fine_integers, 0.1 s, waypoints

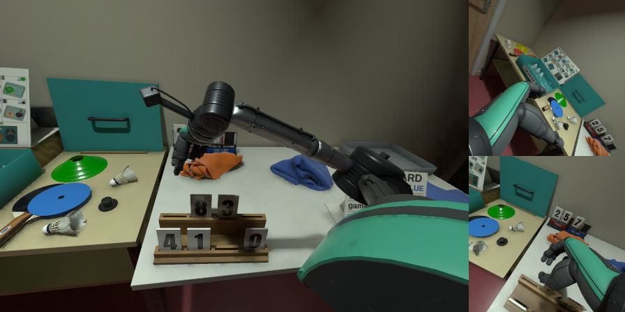R 490 -236 247, 16 30 -94, 85 -52 -2, 20, tips 15 29 124, 24 64 126, 7 64 126, -10 40 66, -21 39 59. L 454 355 319, 42 -88 -23, -89 -45 10, 96, tips 15 12 123, 21 -106 124, 4 -106 125, -13 -107 122, -28 -104 102. Base. Head -42 26. Camera 124 -63 520, 61 -61 -51, -67 -74 8
49001,-23633,24726,-25538,-14200,-4317,1970,1469,2949,12423,2383,6393,12553,682,6445,12553,-1004,4003,6593,-2146,3902,5943,45405,35498,31936,17581,-9941,13143,9600,1501,1196,12309,2112,-10563,12425,395,-10617,12530,-1257,-10691,12154,-2815,-10437,10222,0,0,0,-7402,4485

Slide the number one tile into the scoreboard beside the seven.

48999,-23555,24746,-25547,-14205,-4310,2004,1466,2848,12428,2385,6429,12488,680,6448,12550,-1014,4068,6512,-2130,3906,5916,45405,35586,31910,17574,-9934,13149,9600,1501,1195,12310,2112,-10563,12425,395,-10616,12531,-1257,-10692,12153,-2815,-10436,10223,-4284,3834,-744,-7293,4525
